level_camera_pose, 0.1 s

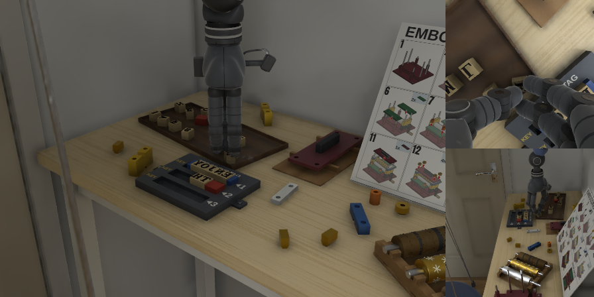R -2 381 829, 0 100 -2, 0 -2 -100, 0, tips 0 -8 176, 15 13 179, -15 5 176. Base. Camera 423, -1 43 90, 100 2 0
R499595457500600498500498400000t500500500i500500500m500500500 B500500500

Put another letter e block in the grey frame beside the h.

R499593457t500509496i500489496m500497499
